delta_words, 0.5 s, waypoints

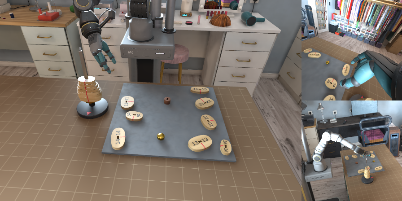R -130 323 603, 50 86 -5, -10 0 -99, 38, tips 13 4 105, 13 74 105, 5 36 63. Base. Camera 549, 1 62 79, 100 -1 0

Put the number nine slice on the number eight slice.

R right 65 down 179 near 21 cw 3 open 1t499500500i500500500m500500500 B500500500
